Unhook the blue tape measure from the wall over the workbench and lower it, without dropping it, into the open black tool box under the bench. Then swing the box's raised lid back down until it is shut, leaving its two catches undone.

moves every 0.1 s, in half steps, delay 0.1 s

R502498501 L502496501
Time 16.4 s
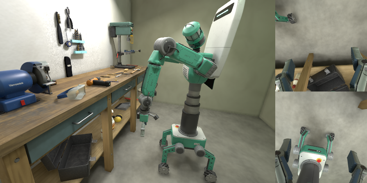C518 R541633567500600500517500599116e557514620 L517630441500600500484500401116e543494449

L498484492496502502500
L493468478492502504495
R503496502 L485444461485504509500
L480422444476506511492
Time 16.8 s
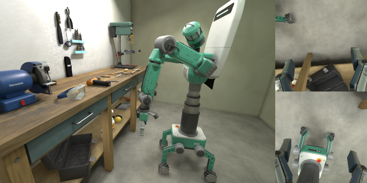C518 R541633567500600500517500599116e557514620 L516626438498600496483496402115e544492450

L478408435473508511500
L476402431471508512497
L477404432471508512500
L478402435469506511500
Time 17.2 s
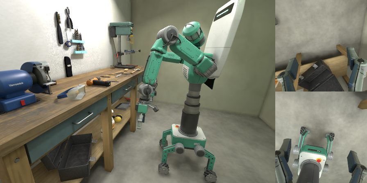C518 R541633567500600500517500599116e557514620 L511608424489597478478476405105e548480459

L480402436469504511500
L481400437467506510495
L484400437467506510500
L483398439466504511497
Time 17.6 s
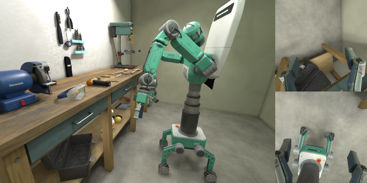C518 R541633567500600500517500599116e557514620 L506588411480589458477454414100e551472470

L485398440465504510500
L485396442466504509497
L485396442466504509500
L487396443464504507500
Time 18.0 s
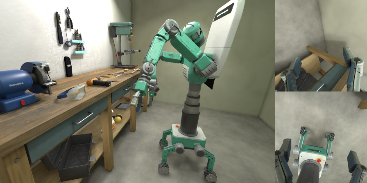C518 R541633567500600500517500599116e557514620 L502567398473575439478434428094e553469482

L487396443463504509500
L487394446463504509495
L490392446462504506500
L492392447462504506500
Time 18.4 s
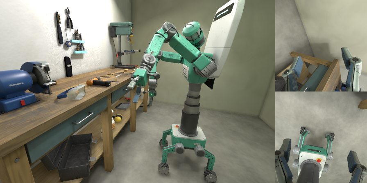C518 R541633567500600500517500599116e557514620 L499545386467555423481417448089e552471491

L491392448462504506497
L491390448462504506495
L493390450461504505500
L494390451460504507500
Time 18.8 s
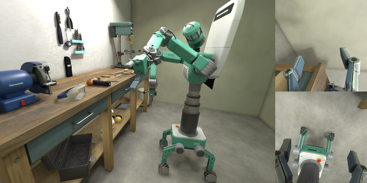C518 R541633567500600500517500599116e557514620 L497523374463532413483405473084e549478496

L494390451460506507497
L496390452461506505496
L499404458465504503500
L499424468472502503500
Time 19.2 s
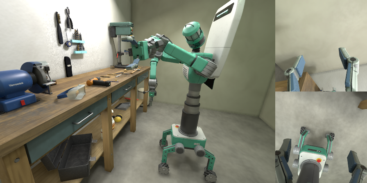C518 R541633567500600500517500599116e557514620 L495501364458506409485401500080e543488495

L499452483482502502500
L503478492
hold
hold
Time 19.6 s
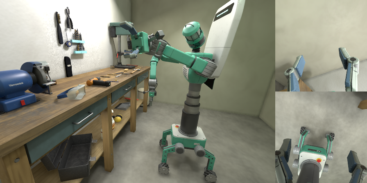C518 R541633567500600500517500599116e557514620 L494493361457496410486402511080e539494492

hold
hold
hold
L508492503
hold
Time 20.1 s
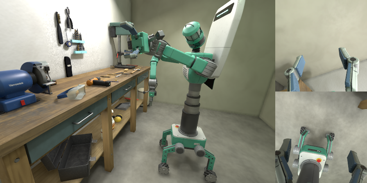C518 R541633567500600500517500599116e557514620 L494493361457496410486402511080e539494492

hold
hold
hold
B501501497
B502503491
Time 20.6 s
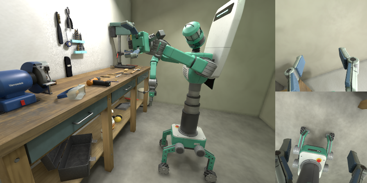C518 R541633567500600500517500599116e557514620 L495493361457496410486402511080e540494492

B504505482
B506508473
B508510465
B510513457
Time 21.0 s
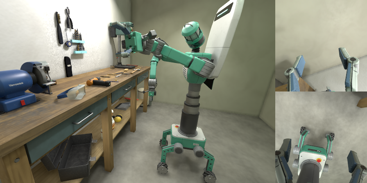C518 R541632570500600500521500598116e558514622 L485493366453496412487402512080e535494495

B512515449
B514517442
B515518436
B516519430
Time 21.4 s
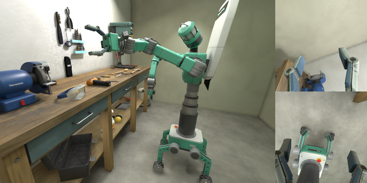C518 R539633579500600500535500594116e564514628 L454493385441496419489402513080e523494506

B518520426
B519522422
B520523418
B520524416
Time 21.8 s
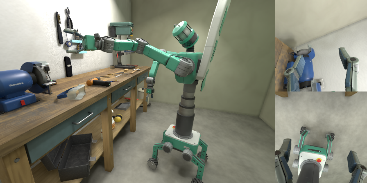C518 R539632593500600500554500584116e574514636 L415493421425496434492402516080e507494525

B520524415
B520524414
B521523415
B521523417
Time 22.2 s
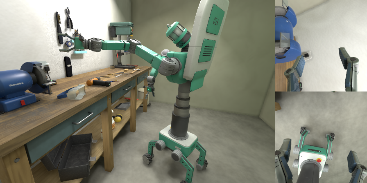C518 R542633608500600500573500568116e587514641 L380493473411496454496402517080e495494550

B520522419
B518522422
B517521426
B516519432
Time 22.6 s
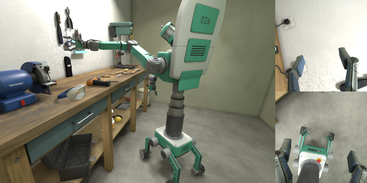C518 R549633623500600500587500549116e601514644 L359493529403496476500402518080e490494577

B515518437
B513516444
B511514450
B510512458
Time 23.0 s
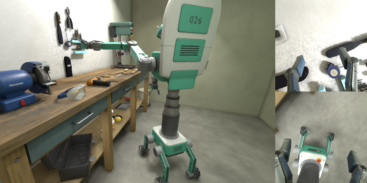C518 R557633632500600500595500532116e611514643 L353493576400496495503402517080e490494598

B508510466
B506507475
B503505484
B501502492
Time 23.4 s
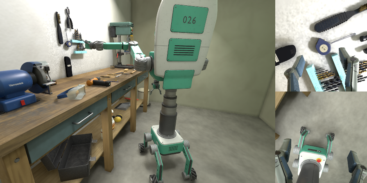C518 R562633637500600500598500522116e617514642 L353493602400496505505402517080e492494610

hold
hold
hold
hold
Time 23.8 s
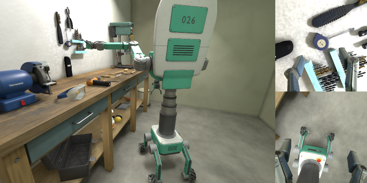C518 R563632637500600500598500520116e618514642 L354493605400496507505402517080e493494611

hold
L486496500
L466496504
L439498505500498500500
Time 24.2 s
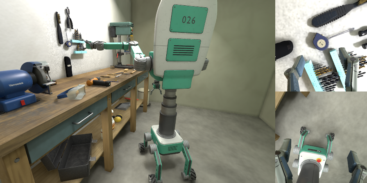C518 R563633637500600500598500520116e618514642 L353492605400496507505402517080e491494611

L421498510
L417496510
L425496508502500501500
L440494504
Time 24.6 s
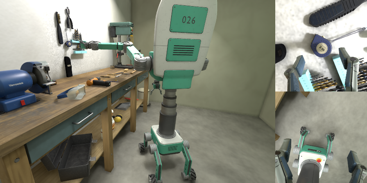C518 R563633637500600500598500520116e618514642 L337493608400496506505402517080e477496607

L456492502
L470490502
L481492500
hold
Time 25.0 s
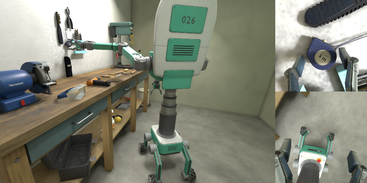C518 R563633637500600500598500520116e618514642 L326493609400496505505401516080e466498603

hold
hold
L504494498500500500466
hold
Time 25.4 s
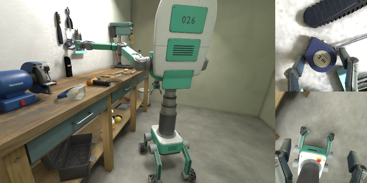C518 R563633637500600500598500520116e618514642 L325493609400496506505401516080e464498602

hold
hold
hold
hold
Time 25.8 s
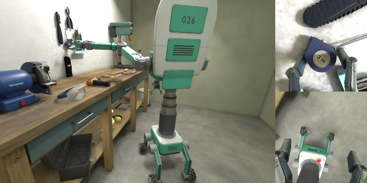C518 R563633637500600500598500520116e618514642 L325492609400496506505402517065e464498602

hold
hold
L507490497
L512480496
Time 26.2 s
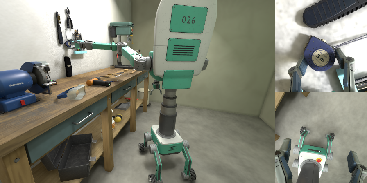C518 R563633637500600500598500520116e618514642 L325492609400496506505402517064e464498602

L530466491
L549456484
L563452481
L569450479500498500500
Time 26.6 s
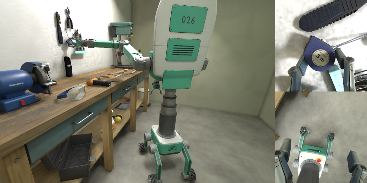C518 R563633637500600500598500520116e618514642 L331487607400496506505401516064e469492602

L568446477
L563442477
L554436480
L546430485
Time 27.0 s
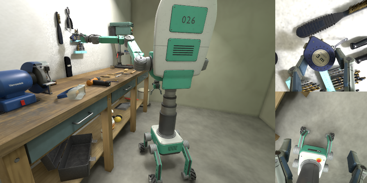C518 R563633637500600500598500520116e618514642 L344476602400496505505401517064e482481602

L540430486
L540432486
L554440480
L568450477
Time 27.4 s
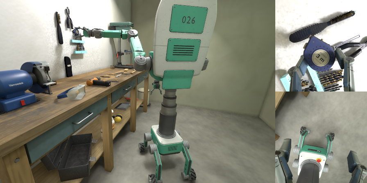C518 R563633637500600500598500520116e618514642 L352463600400496505505401516064e491470596

L569466479
L557480482
L531492489
hold
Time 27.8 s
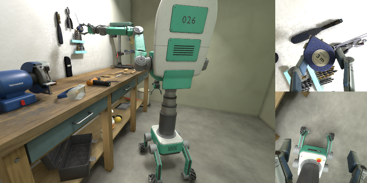C518 R563633637500600500598500520116e618514642 L365457596400496505505401516064e504463593

L499498497
hold
hold
hold
L506494499
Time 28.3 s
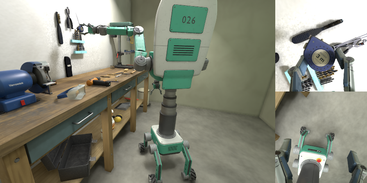C518 R563633637500600500598500520116e618514642 L365458596400496505505401516064e504463593

L507494500
hold
hold
L504494498
hold
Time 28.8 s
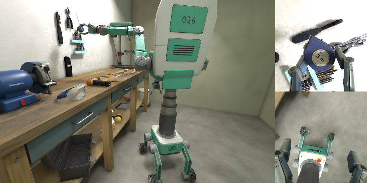C518 R563633637500600500598500520116e618514642 L365458596400496505505401516064e505463593

B499499499
B494496496
B487492492
B480488488
B474483484
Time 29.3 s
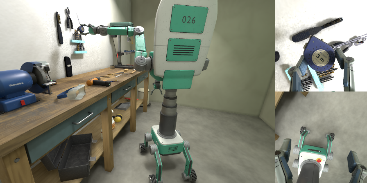C518 R565633635501600500598499519116e621514639 L367458597400496506505401517064e508463591

B467479479
B461476476
B456473473
B452471470
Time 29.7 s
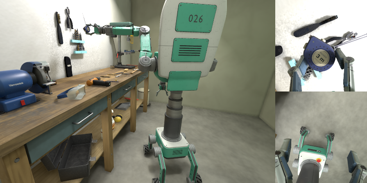C518 R582633625500600500599500514116e638513626 L382458598401496512506401516064e522463584

B447469467
B443467464
B440465463
B438463462
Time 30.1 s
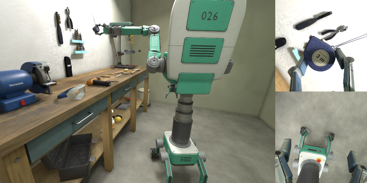C518 R607633605500600500600500504116e662514601 L406457597402496521507401515064e543463571

B437462461
B436462460
B436463460
B437463461
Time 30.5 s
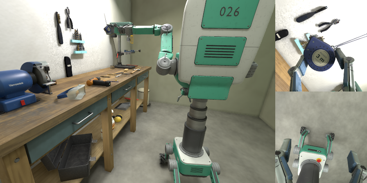C518 R635633579500600500600500493116e689514568 L434457593405496532509401514064e567463552

B440464463
B443466464
B446468466
B449470468
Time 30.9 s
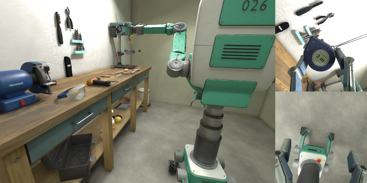C518 R658632550500600500598500482116e711514534 L461457587409496542511401513064e588463531

B454472471
B459475475
B465478479
B471482482
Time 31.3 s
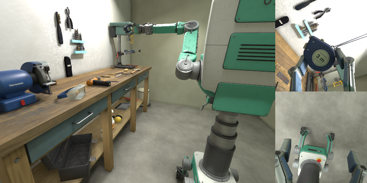C518 R674632526500600500596500473116e725514506 L480457580413496550512401512064e602463514

B478486486
B485490490
B492495494
hold
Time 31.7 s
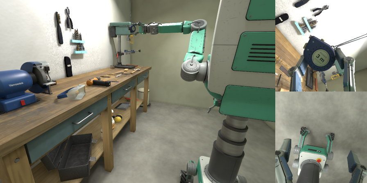C518 R682632514500600500595500469116e732514491 L491457575416496554512401512064e609463504

hold
hold
hold
hold
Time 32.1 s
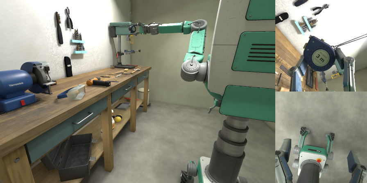C518 R682633513500600500595500469116e732514490 L491458576416496554512401512064e610463504

hold
hold
hold
hold
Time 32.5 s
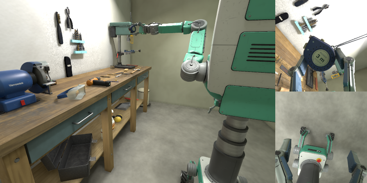C518 R682633513500600500595500469116e733514490 L491457576416496554512401512064e610463503

hold
L501514484497496505500
L498534470493492510500
L494560455488488514500
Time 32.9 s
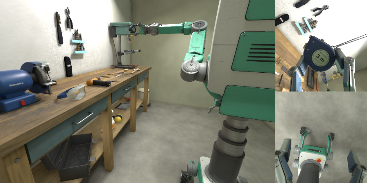C518 R682632513500600500595500469116e733514490 L491460574415495553514402514064e611464504

L490576443486484517500
L487586432485482519500
L489586433485480519500
L489586433483480518500
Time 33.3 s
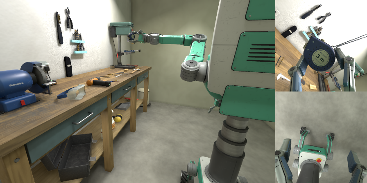C518 R682633513500600500595500469116e733514490 L488477563411490544524406526064e618484517

L487586432485480516500
L486586431484480513500
L487586432484480513500
L487586432483480511500
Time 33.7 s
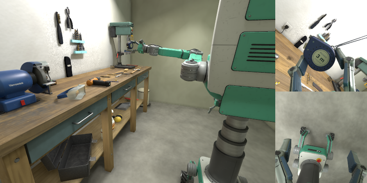C518 R682633513500600500595500469116e733514490 L486496549407484533529413540064e620511527

L485586432483482511500
L485584432485482509500
L485586432484482506500
L485586432482482505500
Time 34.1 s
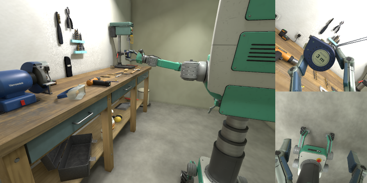C518 R682633513500600500595500469116e733514490 L483515536405480523529421554064e618537529

L486586431482482505500
L486586431483482503500
L485584432484484502500
L482584433483486501500
